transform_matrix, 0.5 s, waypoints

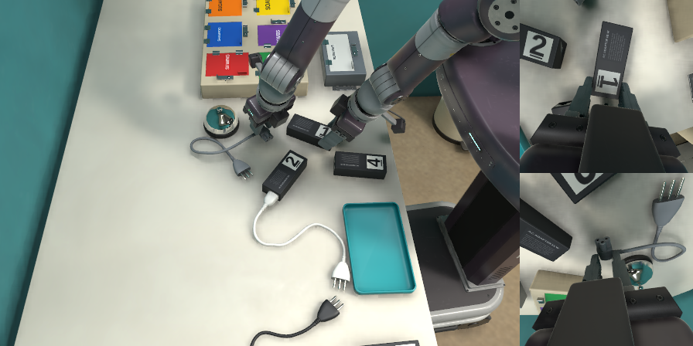R 510 -141 845, 14 -26 -95, 89 46 1, 22. L 359 -100 829, 35 -24 -91, -57 -83 0, 46. Camera 598 512 1644, -7 -55 -83, -99 14 -1
right matrix: -0.436 0.888 0.143 0.510 0.849 0.459 -0.261 -0.141 -0.298 0.008 -0.955 0.845; gripper: 0.022
left matrix: 0.749 -0.565 0.347 0.359 -0.514 -0.825 -0.235 -0.100 0.419 -0.002 -0.908 0.829; gripper: 0.046

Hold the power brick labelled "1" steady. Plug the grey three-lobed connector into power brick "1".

right matrix: -0.753 0.598 0.273 0.485 0.575 0.801 -0.168 -0.176 -0.319 0.031 -0.947 0.838; gripper: 0.000
left matrix: 0.749 -0.564 0.347 0.359 -0.512 -0.826 -0.237 -0.100 0.420 -0.001 -0.908 0.829; gripper: 0.036
